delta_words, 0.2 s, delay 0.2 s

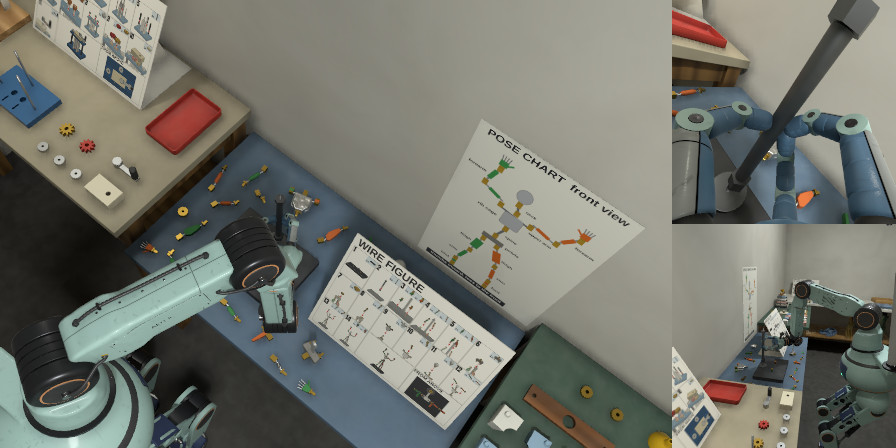R -1 1369 691, -2 0 100, 100 1 2, 8, tips 0 -20 132, 5 5 132, -6 5 132. Base. Camera 2192, 8 89 44, 100 -9 0

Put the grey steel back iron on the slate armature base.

R left 4 down 5 away 1 tipaway 0 close 8t500514491i484489484m516488484 B500500500
